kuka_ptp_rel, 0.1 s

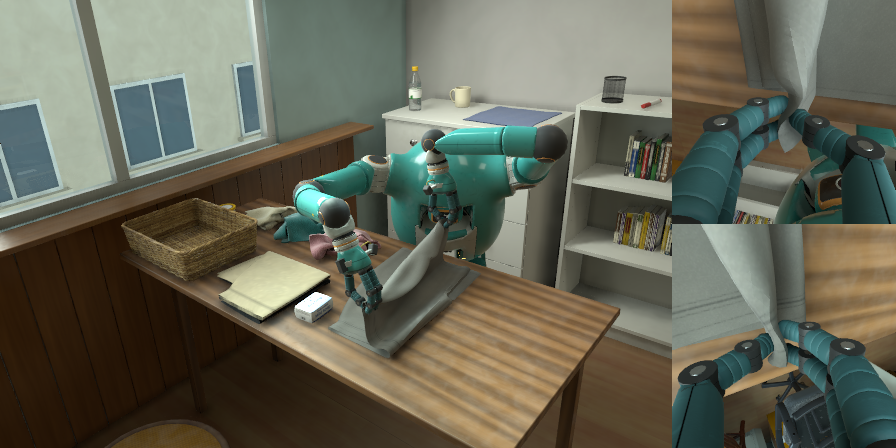R joints 118 59 -63 64 99 -79 -26, 709 -166 863, 23 36 -91, 47 77 42, 0, tips 0 -15 144, 12 2 146, -12 2 146. L joints 151 41 -76 121 -61 95 -9, 316 5 913, 11 18 -98, -51 -84 -21, 0, tips 0 13 144, 12 -3 147, -12 -2 146. Torso joints 285. Base. Camera 1790 13 1557, -89 -20 -40, -20 98 -6

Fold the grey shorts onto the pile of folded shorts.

R: PTP_REL {A1 0.96, A2 -1.63, A3 -0.06, A4 -2.20, A5 -0.26, A6 -0.49, A7 -0.34}
R: GRIP(0.0)
L: PTP_REL {A1 -0.42, A2 2.88, A3 0.90, A4 -0.04, A5 0.61, A6 1.49, A7 -2.37}
